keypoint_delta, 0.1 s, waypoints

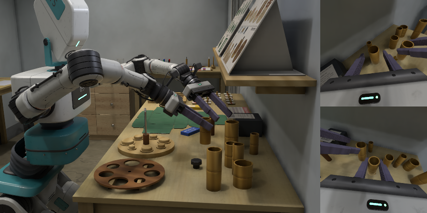R 160 336 1145, 82 57 0, 0 0 -100, 39. L 230 331 1246, 57 57 -59, -72 0 -69, 72. Base. Camera 458, 0 23 97, 100 2 0

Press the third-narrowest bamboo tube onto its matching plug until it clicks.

R456496532505493481502492506 L501500501498500499500500497 B499500500
